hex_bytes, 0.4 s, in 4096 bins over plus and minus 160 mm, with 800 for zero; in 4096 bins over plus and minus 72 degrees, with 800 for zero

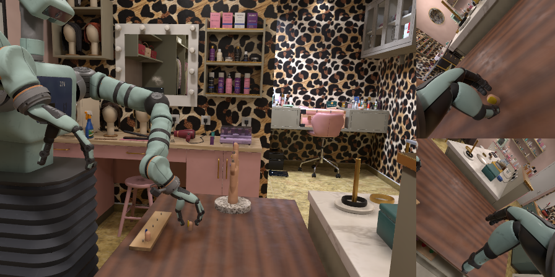R -272 152 628, 0 100 0, 99 0 -12, 81, tips 13 -10 103, 18 89 104, 3 90 105. L -46 415 976, 7 100 1, -99 7 -12, 31, tips 13 -18 104, 20 -61 106, 5 -61 105. Base. Camera 443, 0 15 99, 100 -3 0

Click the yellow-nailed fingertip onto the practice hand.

8008008008008008000008008008008008008008008008007FE7FE83C800800800A257FF7ED80080081B800800814800800800800
